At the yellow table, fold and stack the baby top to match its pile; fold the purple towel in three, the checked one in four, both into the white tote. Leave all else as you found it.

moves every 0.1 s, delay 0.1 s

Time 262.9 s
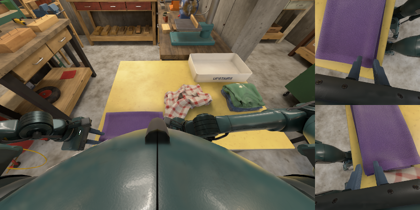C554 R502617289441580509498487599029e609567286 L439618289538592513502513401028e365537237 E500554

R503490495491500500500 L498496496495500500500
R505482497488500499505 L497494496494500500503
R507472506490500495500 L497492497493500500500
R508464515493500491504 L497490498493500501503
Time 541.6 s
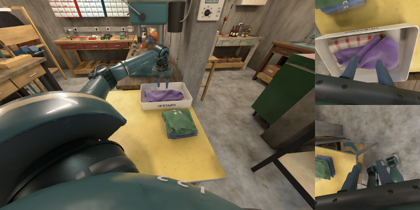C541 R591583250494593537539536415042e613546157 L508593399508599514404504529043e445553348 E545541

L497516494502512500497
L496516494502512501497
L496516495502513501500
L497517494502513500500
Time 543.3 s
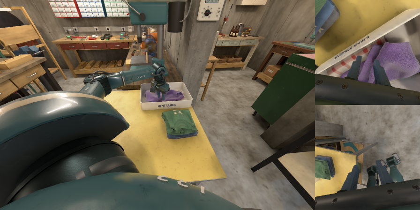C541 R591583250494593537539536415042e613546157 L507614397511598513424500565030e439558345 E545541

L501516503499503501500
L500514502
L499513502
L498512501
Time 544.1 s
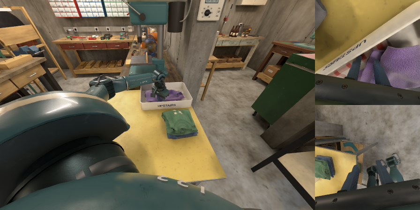C541 R591583250494593537539536415042e613546157 L507624398511599511426500568030e442562345 E545541

hold
L500500500
L500500500500500500495
L499501501
L498501502500500500489
L497501502
L497500502500500500483
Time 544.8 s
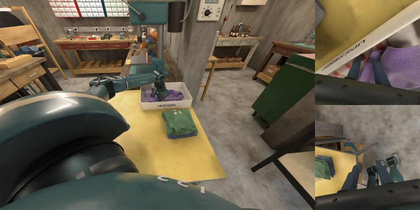C541 R591583250494593537539536415042e613546157 L507624398511599512426500568030e442562345 E545541

L498500502
L498500503500500500494
L497500503500500500494
L497499502
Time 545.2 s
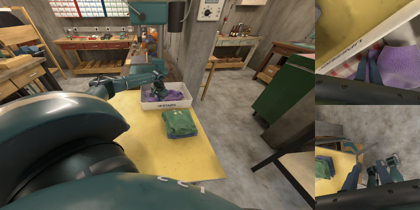C541 R591583250494593537539536415042e613546157 L506624399510599511426500567005e442562345 E545541

L498500502500500500495
L499500501
hold
hold
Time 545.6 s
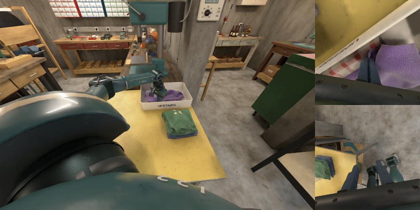C541 R591583250494593537539536415042e613546157 L505624400511599511426500568003e442562345 E545541

hold
L501498500500499499500
L501495500500498499500
L503491501499497498500
L505488502499495497500
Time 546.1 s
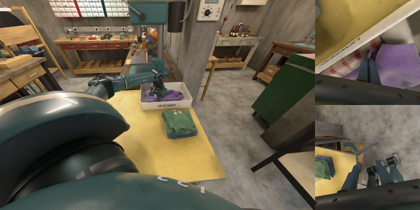C541 R591583250494593537539536415042e613546157 L506622400512599511425502566003e442561345 E545541

L506486502499494496500
L507484503499494496500
L508482504499493496500
L509483503500493496500
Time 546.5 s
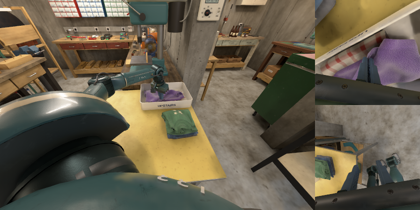C541 R591583250494593537539536415042e613546157 L509615402517598511419507558003e442559346 E545541

L508486503500495497500
L506490503500497498500
L503495501500498498500
L501499500500499499500
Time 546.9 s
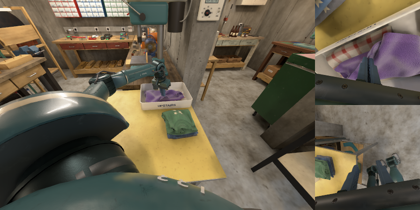C541 R591583250494593537539536415042e613546157 L511611403519597512416510554003e443559346 E545541

L500500500
hold
hold
L502495500500499499500
L505488501500497498500
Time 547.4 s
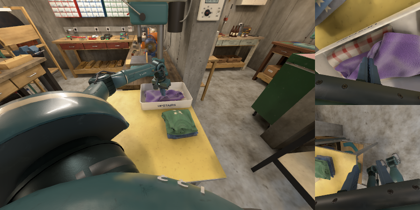C541 R591583250494593537539536415042e613546157 L511610402520597512416511553003e443559346 E545541

L509480502500495497500
L513475503500493496500
L514473505501492496500
L514473507501492495500
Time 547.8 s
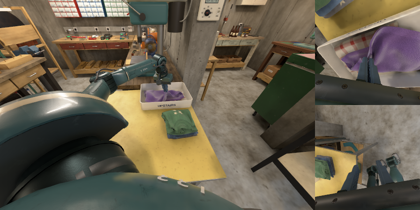C541 R591583250494593537539536415042e613546157 L516601404524596514412515546003e445557347 E545541

L513474507501492495500
L514475508501492495500
L515476510502492494500
L515476513503490494500
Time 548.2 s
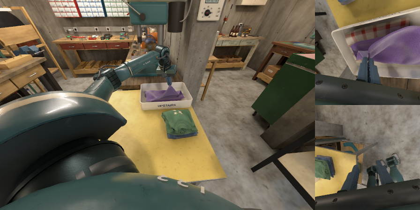C541 R591583250494593537539536415042e613546157 L522590407529594519409521536003e449554348 E545541

L516475517504489493500
L516475520504489492500
L515480522504489492500
L513485524505488493500
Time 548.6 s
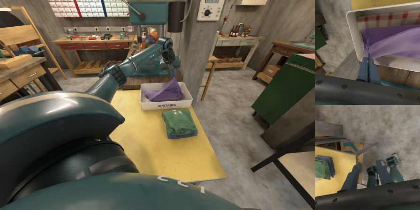C541 R591583250494593537539536415042e613546157 L529578416535589530407530520003e456551350 E545541

L510492526506489494500
L507500528506490494500
L505507530507490495500
L504511531507490495500
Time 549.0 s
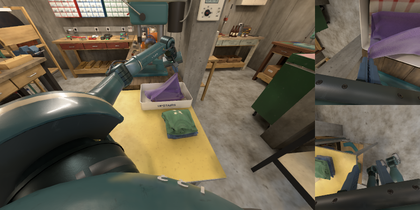C541 R591583250494593537539536415042e613546157 L532577426537583542407537509003e461550350 E545541

L504512527507491496500
L503514523506492498500
L503516519505493499500
L502517516504494499500
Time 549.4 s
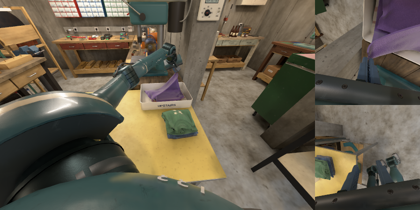C541 R591583250494593537539536415042e613546157 L534583438534577554409540500003e470552349 E545541

L502519514503495500500
L502519511503495500500
L502515507503496500500
L500512503502497500500
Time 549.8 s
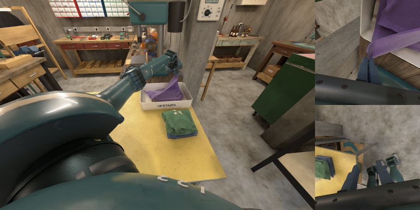C541 R591583250494593537539536415042e613546157 L535590443530574560409541496003e475553348 E545541

L500506501
hold
hold
hold
hold
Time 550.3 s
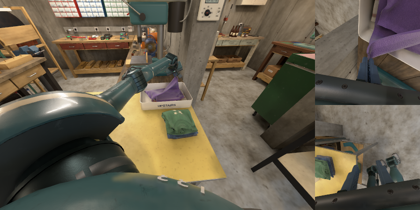C541 R591583250494593537539536415042e613546157 L535593444529574561409541495003e476554348 E545541

hold
L502500496499500500500
L504500492498501500500
L507501487497501500500
L510502482496501500500
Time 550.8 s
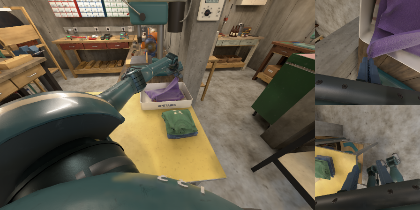C541 R591583250494593537539536415042e613546157 L536593441530575559409541495003e475555348 E545541

L512502480495502500500
L511502480495502500500
L511503480495502499500
L510505480495502499500
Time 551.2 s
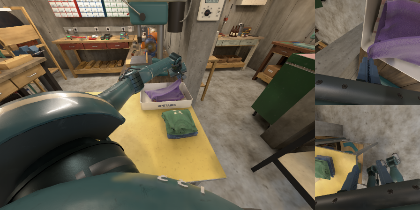C541 R591583250494593537539536415042e613546157 L541593433531578553409540494003e473556348 E545541

L510507480495502499500e499509499
L510509480494503500500e500507498
L511512480494503500500e501506498
L510512482495502500500
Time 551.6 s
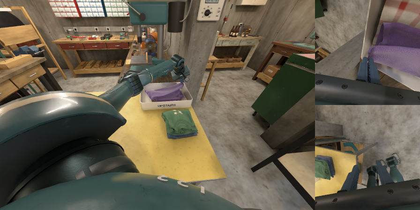C541 R591583250494593537539536415042e613546157 L546597424534582546409541495003e471559348 E545541

L510512484495502499500
L510509487495502499500
L510508489496503499500
L510508490496503499500
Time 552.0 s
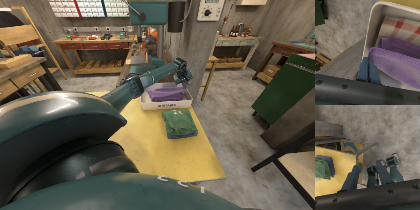C541 R591583250494593537539536415042e613546157 L551602417537585538409541495003e473561347 E545541

L510508491497502498500
L510507491497502498500
L510506492497503499500
L509505495497503499500
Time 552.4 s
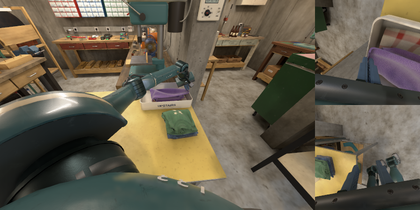C541 R591583250494593537539536415042e613546157 L554605413539586533410543496003e475562346 E545541

L508503497497502499500
L505502499498501499500
L503501499
hold
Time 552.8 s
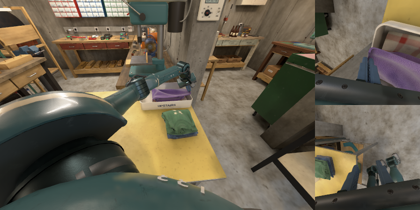C541 R591583250494593537539536415042e613546157 L557606412541587529410544498003e478562346 E545541

hold
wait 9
L497501501500499501500
L493502503501498502500
L489504505502496504500
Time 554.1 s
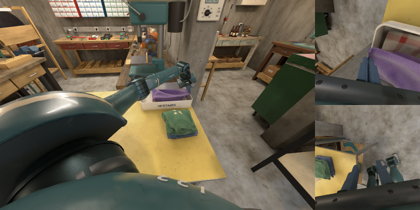C541 R591583250494593537539536415042e613546157 L557607412541587529410543497003e478562346 E545541

L487507505502495507500
L488508505501495507500
L490508505500496506500
L491510504500497506500
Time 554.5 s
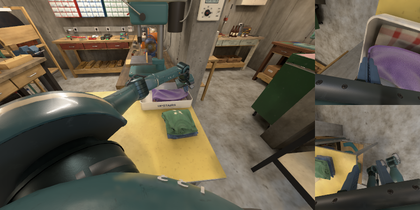C541 R591583250494593537539536415042e613546157 L552609414531589533407536492003e478562346 E545541

L492511503500498506500
L494512503500498505500
L495513503500498505500
L497510502
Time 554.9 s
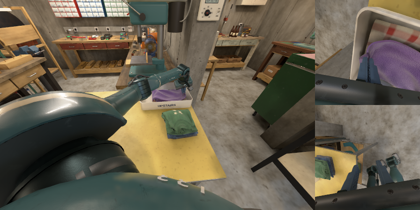C541 R591583250494593537539536415042e613546157 L549614416523591534405528489003e481562345 E545541

L498507501499499502510
L499504500499500501507
L500501500500500501500
L500500500
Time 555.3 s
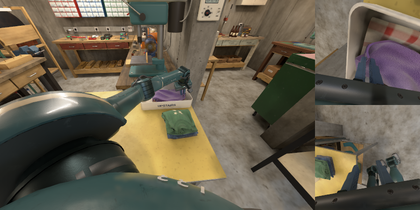C541 R591583250494593537539536415042e613546157 L548617417519592533404524487009e484562344 E545541

L500499500500500500509
hold
L499499500
L500498500
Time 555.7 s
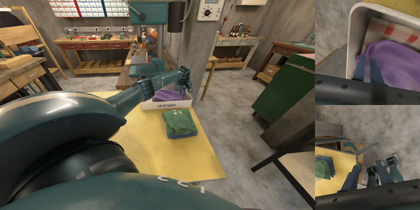C541 R591583250494593537539536415042e613546157 L548617417519592534404524487018e484562344 E545541

L502496500
L503491499
L503485498500500500505
L501479497499500501500
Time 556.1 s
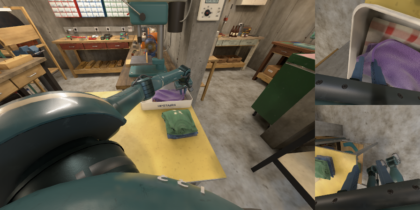C541 R591583250494593537539536415042e613546157 L548615416519592534404524487018e484561345 E545541

L497475495497501501512
L490468489495503502500
L482462485494503503517
L476461484493503504500
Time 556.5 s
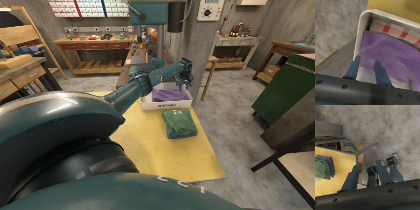C541 R591583250494593537539536415042e613546157 L546604413518594530403522489035e481557347 E545541

L472465484492503505520
L467471485491504507500
L465476487490504508513
L470483491492503507500
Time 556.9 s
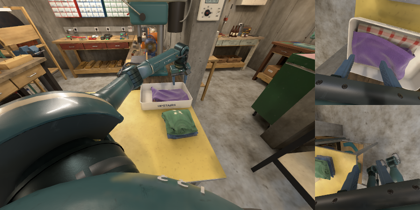C541 R591583250494593537539536415042e613546157 L532587406510598517401511492068e469550350 E545541

L478489494494501505500
L488496497
L496499499
hold
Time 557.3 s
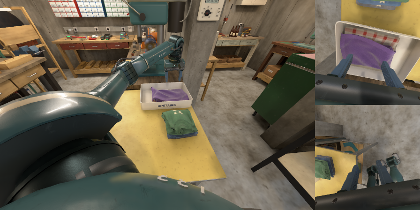C541 R591583250494593537539536415042e613546157 L524583404505599509400505493070e467548350 E545541

hold
L500509504
L500519508500501501503
L499532513
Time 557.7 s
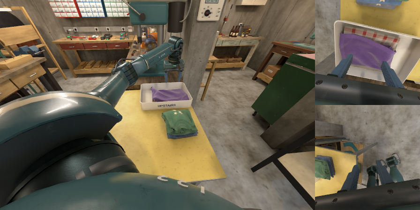C541 R591583250494593537539536415042e613546157 L524586405504599509400505493070e467548350 E545541

L499541517500500502503
L498543518
L499539516500500502503
L499534513500500502500
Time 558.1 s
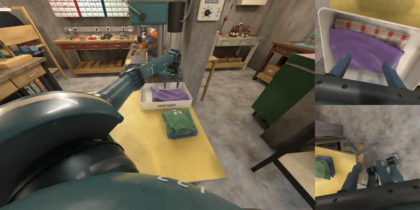C541 R591583249494593537539536415042e613546157 L524603412502600509400503494079e474552349 E545541

L500530510
L500524506501500501500
L499520504
L499517502500500501500
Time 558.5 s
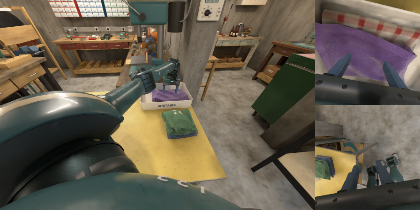C541 R591583250494593537539536415042e613546157 L523617416500600509400500494079e488554345 E545541

L500510500
hold
hold
L500502502502500500500e483509504
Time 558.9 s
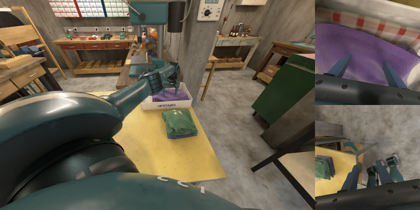C541 R591583250494593537539536415042e613546157 L524619416499600509400500494079e493554343 E545541

L500505502505500500500
L499508502508500501500
L499510501509500501500
L501508501508500500500
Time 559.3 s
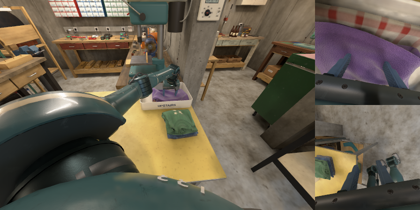C541 R591583249494593537539536415042e613546157 L523622416498598517400499494079e482559346 E545541

L500505501506500500500
L499502500
L496501500
L493501500
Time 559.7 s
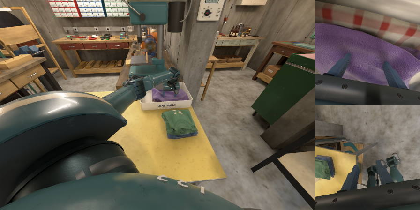C541 R591583250494593537539536415042e613546157 L523623417498597525400500493079e475563346 E545541

L490500499
L489500499
L490500499
L493500500
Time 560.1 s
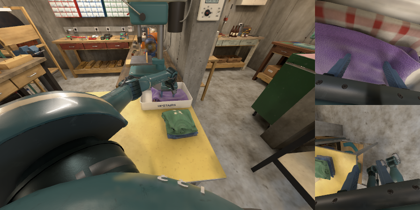C541 R591583250494593537539536415042e613546157 L519624416498597524400500493079e470563347 E545541

L496500500
L497500500
hold
hold
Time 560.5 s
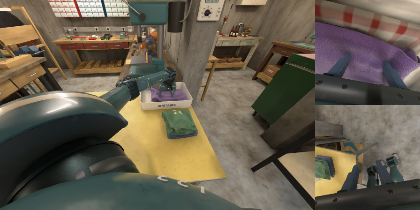C541 R591583250494593537539536415042e613546157 L517624416498597524400500493079e468563347 E545541

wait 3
L500503500
L500506500
L498505500
L495502500
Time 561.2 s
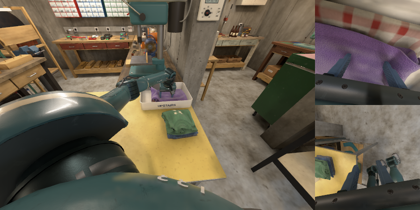C541 R591583250494593537539536415042e613546157 L517625417498597524400500494079e468564347 E545541

L492502499
L489502499
L487502499
L487502499
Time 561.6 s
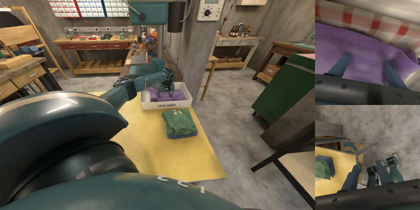C541 R591583250494593537539536415042e613546157 L514625416498597525400500493079e465564347 E545541

L489501500
L492502500
hold
hold
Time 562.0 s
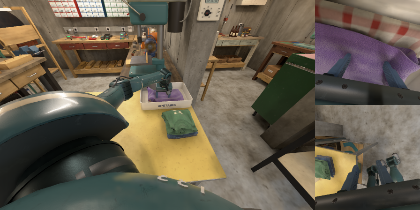C541 R591583250494593537539536415042e613546157 L510625416499597525400500493079e461564347 E545541

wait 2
L497502500
L495501500
L491502500
L489502499
L489501499
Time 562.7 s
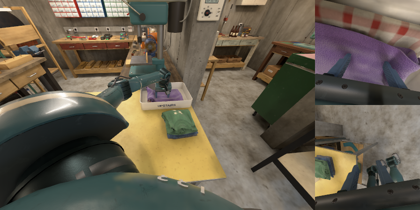C541 R591583250494593537539536415042e613546157 L508625416498597525400500493079e458564347 E545541

L489501500
L489502500
L489502500
L491502500
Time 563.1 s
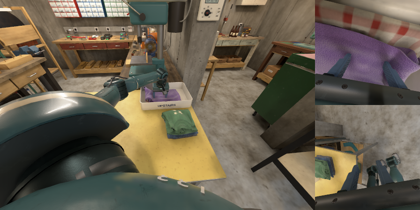C541 R591583250494593537539536415042e613546157 L504625416498597525400500493079e454564347 E545541

L493501500
hold
hold
hold
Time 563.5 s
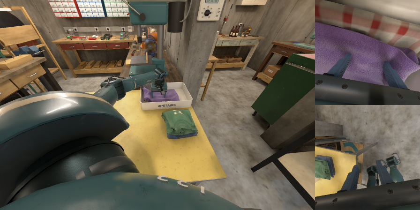C541 R591583250494593537539536415042e613546157 L502625416498597524400500493079e452564346 E545541

hold
L499498500
L500494500
L501488500
L502482500500501500497
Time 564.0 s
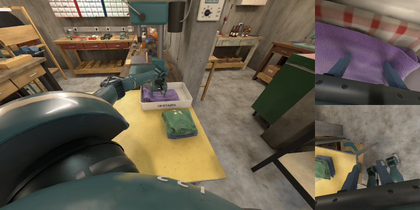C541 R591583250494593537539536415042e613546157 L502623416498597524400500493079e452563347 E545541

L504479500
L509477500500500499497
L520475498500499497500
L532473495500500496495
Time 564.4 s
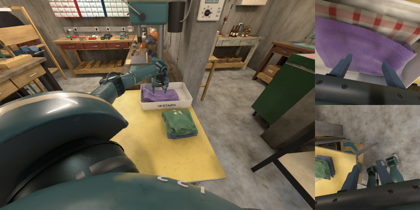C541 R591583250494593537539536415042e613546157 L505613416499597524400501494073e452560347 E545541

L539477494500500497500
L541482495500500497494
L544488495500500496500
L541492496501500496500
